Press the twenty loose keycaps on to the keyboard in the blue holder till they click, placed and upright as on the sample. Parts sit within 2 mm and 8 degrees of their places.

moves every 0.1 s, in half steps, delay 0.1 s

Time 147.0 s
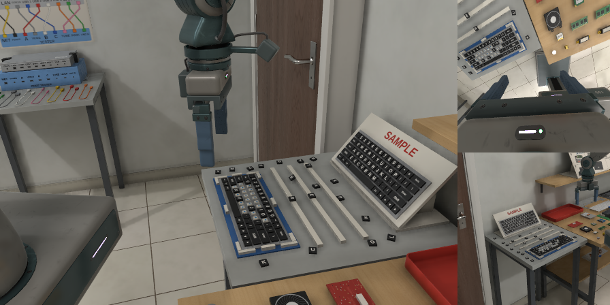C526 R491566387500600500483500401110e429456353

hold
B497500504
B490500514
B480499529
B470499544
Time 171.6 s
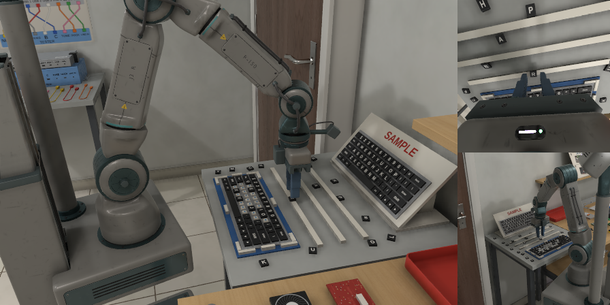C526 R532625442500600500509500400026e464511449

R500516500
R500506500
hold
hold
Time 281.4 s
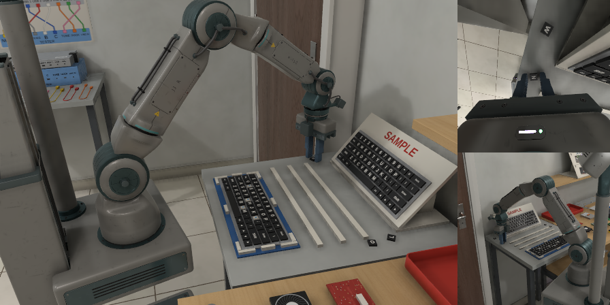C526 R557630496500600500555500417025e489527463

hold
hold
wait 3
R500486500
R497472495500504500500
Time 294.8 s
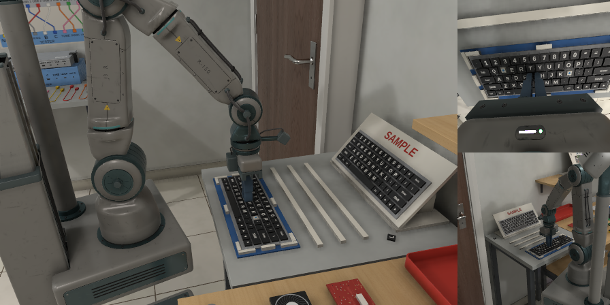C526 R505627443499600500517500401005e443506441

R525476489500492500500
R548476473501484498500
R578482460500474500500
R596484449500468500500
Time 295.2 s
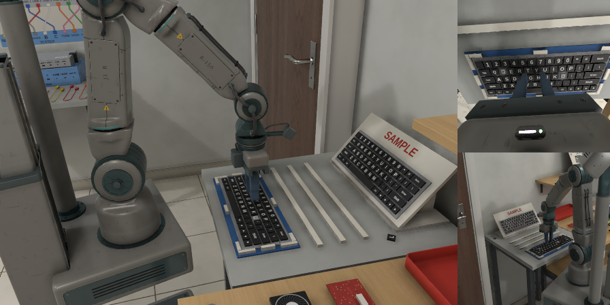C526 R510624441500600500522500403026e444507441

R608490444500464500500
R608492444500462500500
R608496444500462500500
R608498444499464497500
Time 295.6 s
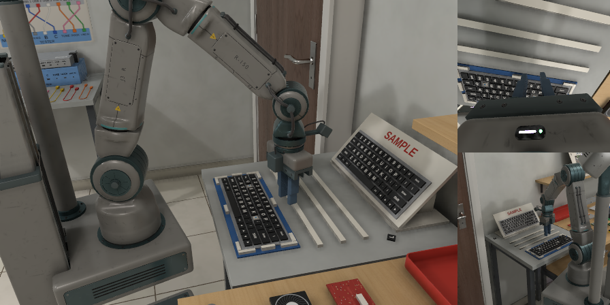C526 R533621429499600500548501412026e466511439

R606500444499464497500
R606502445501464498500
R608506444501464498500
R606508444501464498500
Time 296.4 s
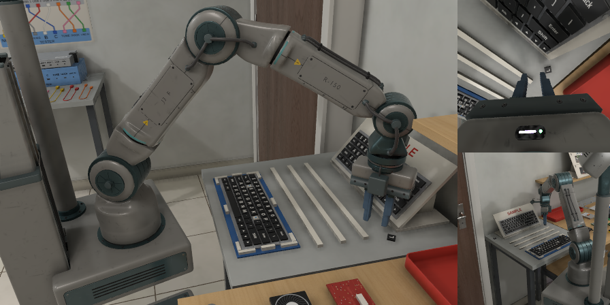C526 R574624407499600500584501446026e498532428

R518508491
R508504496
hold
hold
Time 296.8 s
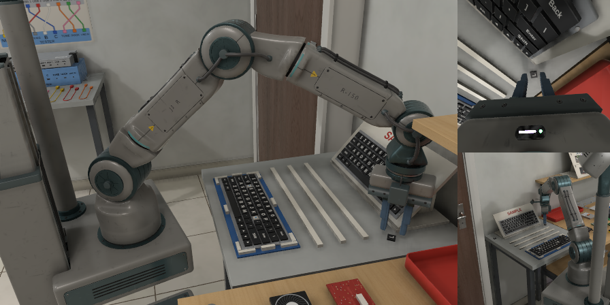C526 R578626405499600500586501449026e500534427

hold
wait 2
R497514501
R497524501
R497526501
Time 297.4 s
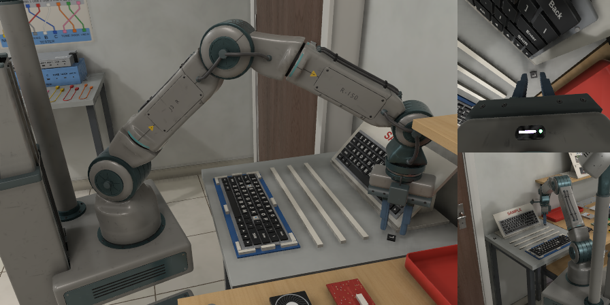C526 R578627405500600500586500449026e500534427

R500516500
hold
hold
R500500500498500499486
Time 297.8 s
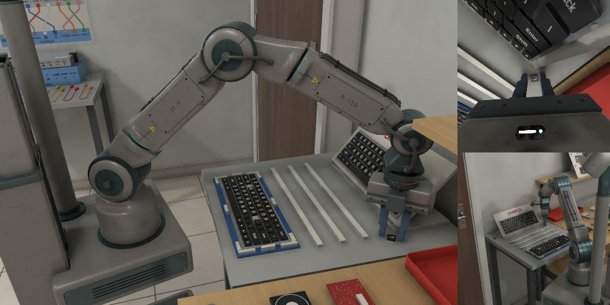C526 R578630405499600500586501449026e501535427

hold
hold
hold
hold
hold
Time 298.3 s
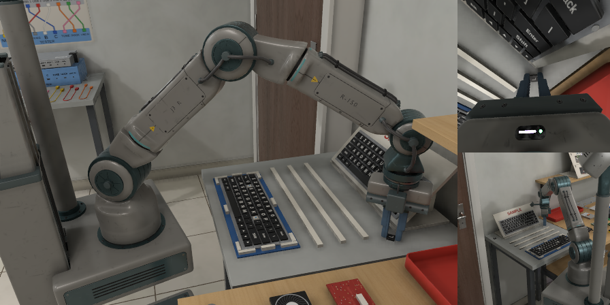C526 R578630405500600499586500449015e501535427

R500484500
R496470501500502500500
R479464506501520498500
R458470512502540501500
R436476517502564501500
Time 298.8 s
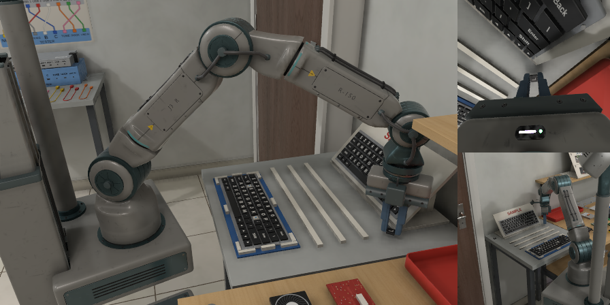C526 R575625406500600500581499441016e496530429

R422482521500580500500
R413486523500588500500
R412490525501590503500
R413494523501590503500
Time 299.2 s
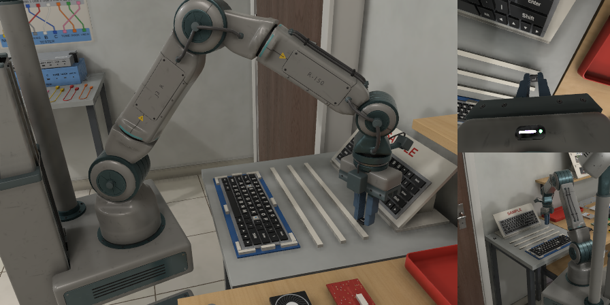C526 R559621410501600500538499407016e484520436

R412496525501590503500
R411496524500590500500
R411500522500590500500
R411502522501590503500
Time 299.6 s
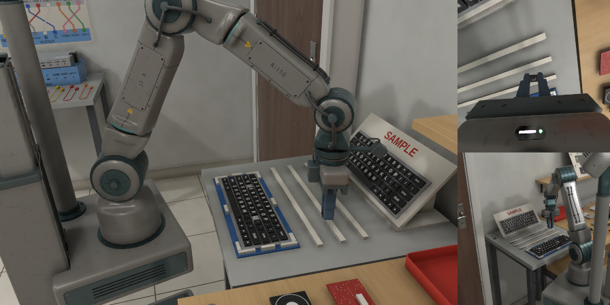C526 R542620415501600500476500403016e470513440

R413506523501590503500
R412508525499590502500
R412510525500590500500
R417514522502586501500
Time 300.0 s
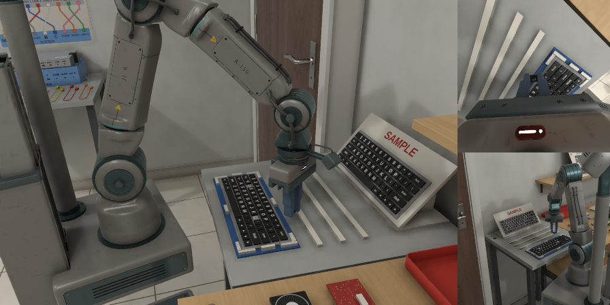C526 R524622420500600500423500436016e456508441

R425518518502576501500
R445518514499556502500
R465516510499536502500
R486510504500518500500
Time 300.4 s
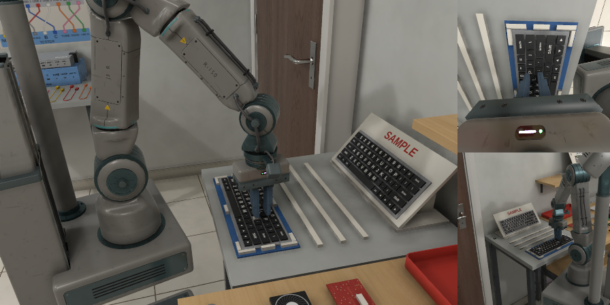C526 R510625423500600500402500478016e448507440

R496504501
R500500500500500500500
hold
hold
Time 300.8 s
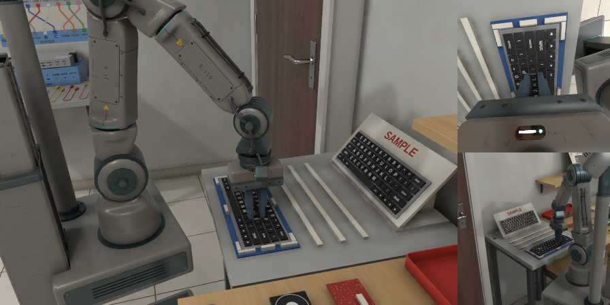C526 R509626424500600500401500483016e447507440

hold
hold
R500504500
R500508500
hold
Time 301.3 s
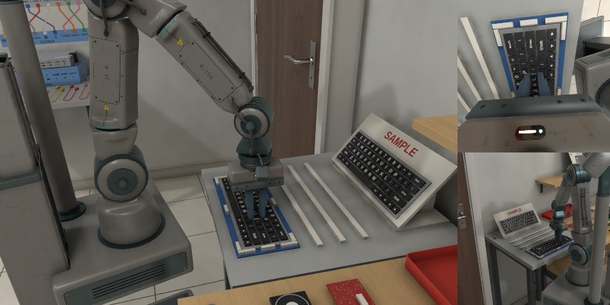C526 R509626424500600500401500483016e448507440

R500502500500500500510
R500500500500500500506
hold
hold
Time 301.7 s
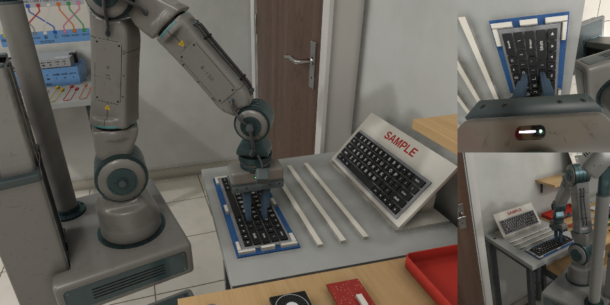C526 R509627424500600500401500483022e449507440

R500498500
R499494504
R498488506
hold
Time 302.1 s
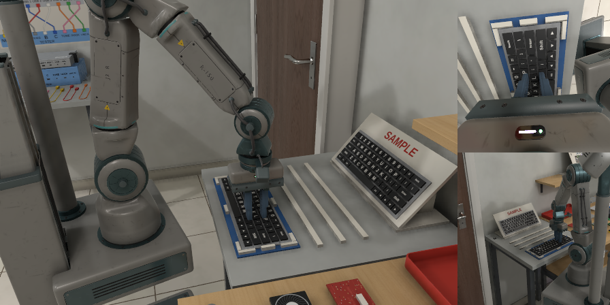C526 R509626424500600500401500483022e447507440

R499496502
hold
R500500500500500500486
R500500500
hold
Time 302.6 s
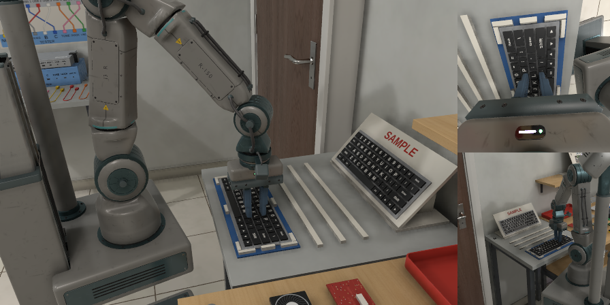C526 R509626425500600500401500483005e447507440

hold
R500506500
R500518500
R500520500
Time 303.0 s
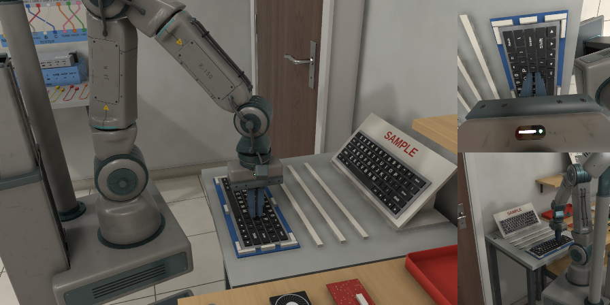C526 R509626425500600500401500483005e447507440

R500512500
hold
hold
R500496500
R501484504500496500521
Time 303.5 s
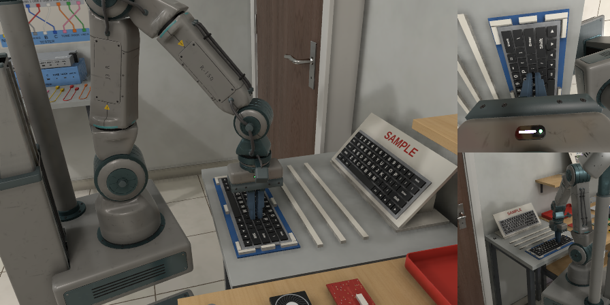C526 R509627425499600500401499483005e448507440

R505478523500480500500
R513478546500460500500
R523484572500436500500
R528488589501420498500
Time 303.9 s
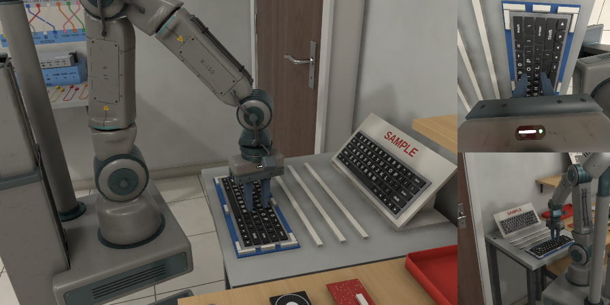C526 R511624431499600500406499465026e446507440

R532492596500412500500
R534492597500410500500
R539494596502410501500
R541494597502410501500
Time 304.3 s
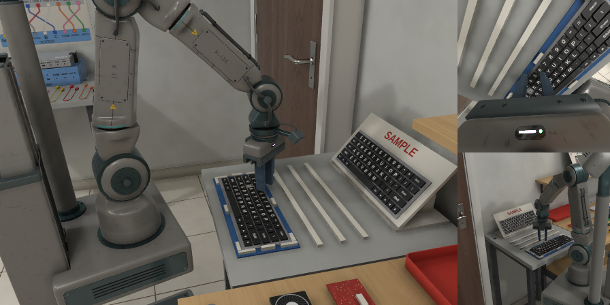C526 R517622450500600499444499417026e449507444

R544496594500410500500
R549498591500410500500
R552498588502412501500
R558500588503412499500
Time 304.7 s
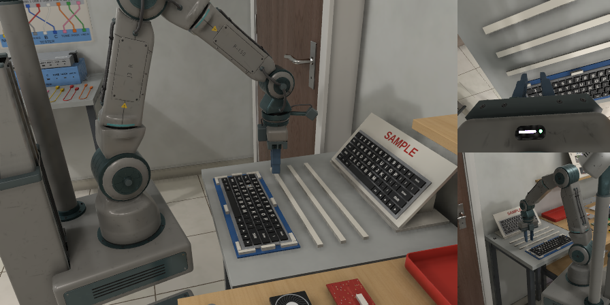C526 R528621471499600499512500401026e460510452

R562500583503410499500
R567500578501410498500
R574502572500410500500
R577504567500410500500
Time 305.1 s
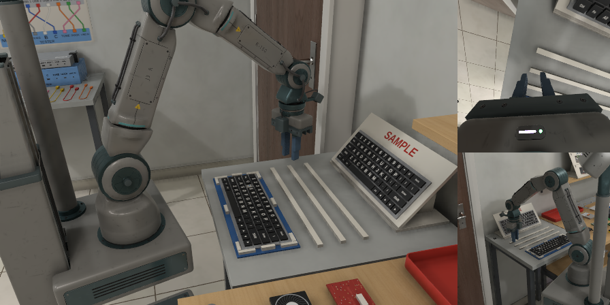C526 R542621487499600500568500427026e472516459

R584506560500410500500
R589504551501412498500
R594506542503416499500
R597508533503424499500
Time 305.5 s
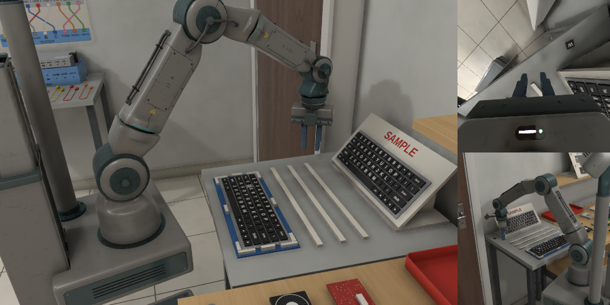C526 R559622498499600499598501480026e488526463

R595512524501444498500
R587514517501466498500
R565516508501484498500
R539514504
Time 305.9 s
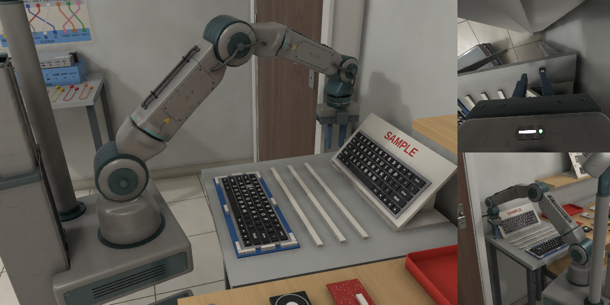C526 R577625501499600500600501509026e502539465

R516506501
R506502500
hold
R500500500500500500500
hold
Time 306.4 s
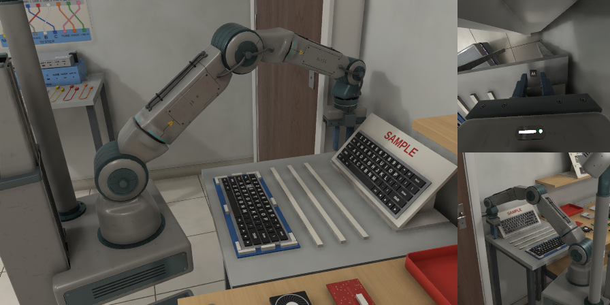C526 R579626502500600500600500509026e503541465

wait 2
R498512499
R498524499500502500500
R498526499
R498516499
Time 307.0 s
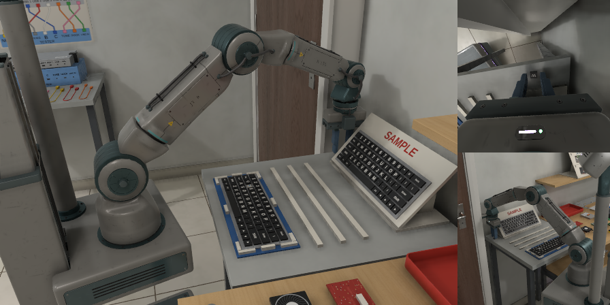C526 R579629502500600500600500508026e504542466

hold
hold
R500500500
R500500500500500500486
hold
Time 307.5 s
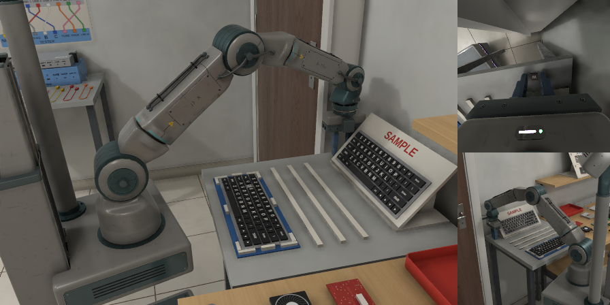C526 R578630501500600500600500508026e504542466

hold
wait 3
R500486500
R496472501500498500500
R472464495500484500500
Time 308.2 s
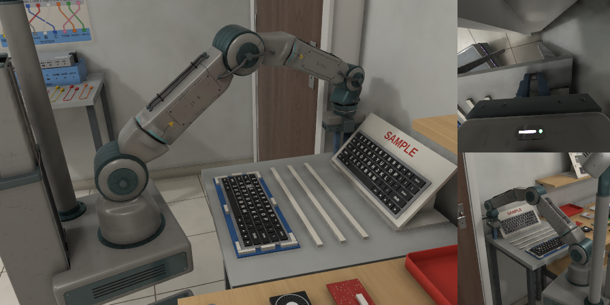C526 R579628502500600500600500509015e503541465

R445468487500468500500
R414472475500450500500
R393480466500438500500
R383486459500430500500
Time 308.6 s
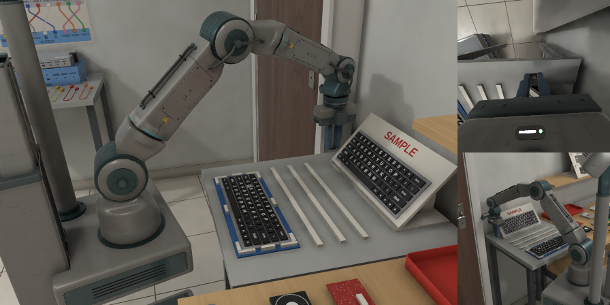C526 R569623499500600500596500528015e496532461

R385490451499430502500
R390494444499430502500
R392496438499430502500
R395500433500430500500
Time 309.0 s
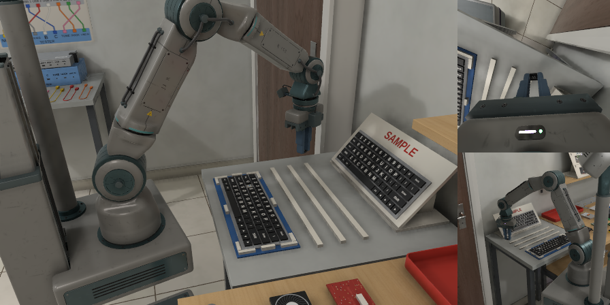C526 R543621488500600500567500574015e475516449

R399504428500430500500
R403508423499430502500
R408510420499430502500
R416514421500434500500
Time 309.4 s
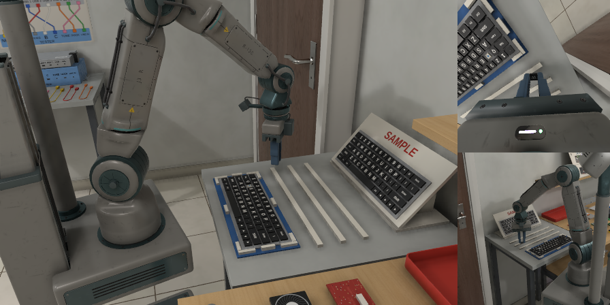C526 R522622473500600500524500597015e457509443

R427516426500440500500
R449516448497458501500
R475512473497478501500
R489510488500488500500
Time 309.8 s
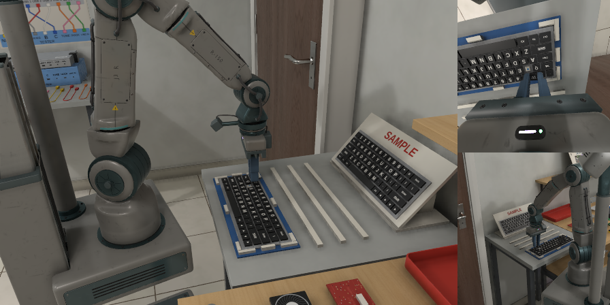C526 R509625461500600500488500599015e447507442

R491508489500492500500e499500491
R492506491500494500500e501500490
hold
hold
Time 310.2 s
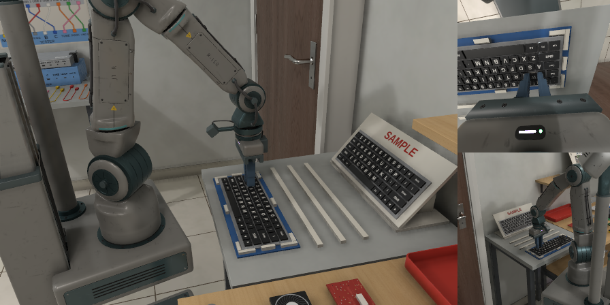C526 R508626459500600500483500599015e447507441

hold
hold
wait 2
R500504500
R500506500
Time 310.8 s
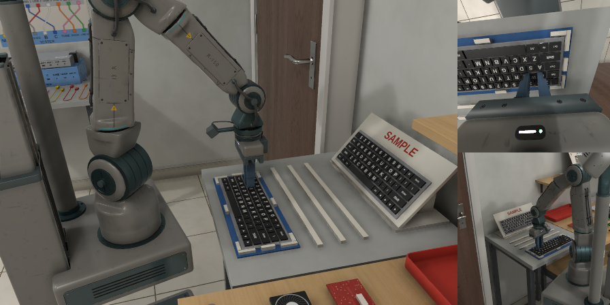C526 R508626459500600500483500598015e447507441

hold
R500502500500500500510
R500500500500500500506
hold
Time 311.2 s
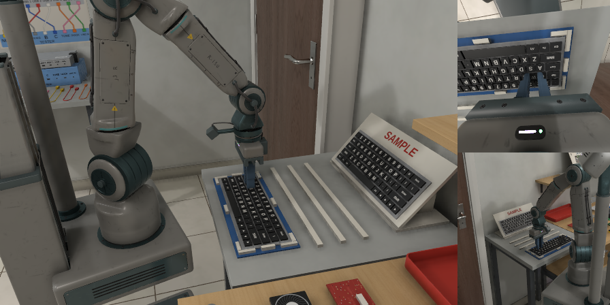C526 R508627459500600500483500598025e448507440

hold
hold
R500494500
R500488500500500500486
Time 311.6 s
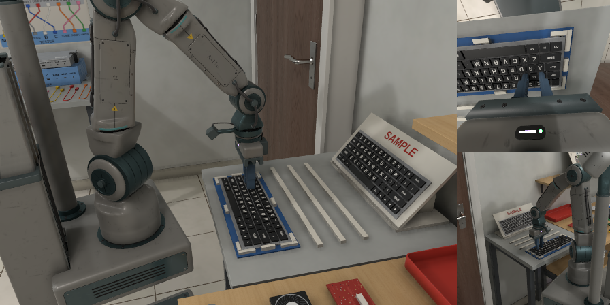C526 R508627459500600500483500598021e447507441

hold
hold
R501512498
R500520500
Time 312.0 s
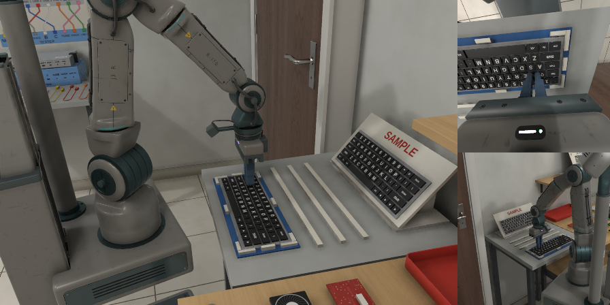C526 R508626459500600500483500598005e447507441

R500518500
hold
hold
R500498500
